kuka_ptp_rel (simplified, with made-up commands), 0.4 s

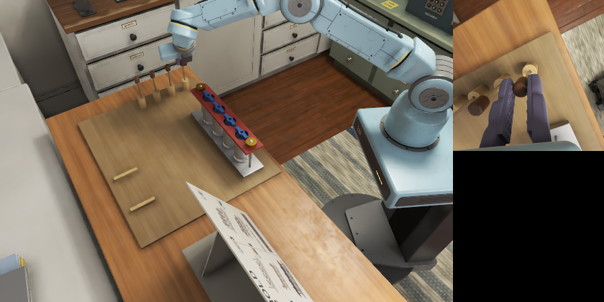R joints 25 60 13 55 -58 67 -121, 718 -313 989, 10 -42 -90, -97 -23 0, 14. Torso joints 580. Camera 640 693 1703, -4 -64 -76, -100 7 -2

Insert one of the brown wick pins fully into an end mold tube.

PTP_REL {A1 -0.37, A2 -3.41, A3 -0.19, A4 -3.59, A5 0.71, A6 7.05, A7 -6.68}
GRIP(8.9)
